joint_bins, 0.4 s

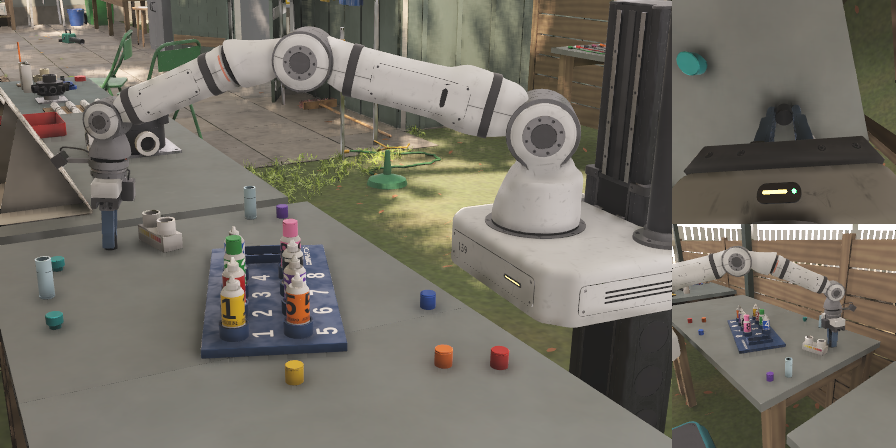R joints 30 69 44 2 63 -16, 719 -377 859, 7 -1 -100, -26 -97 -1, 23. Torso joints 515. Base. Camera 857 1158 1383, -34 -89 -32, -93 36 -1

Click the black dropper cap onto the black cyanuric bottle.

126 110 148 128 126 130 27 128 128 128 128
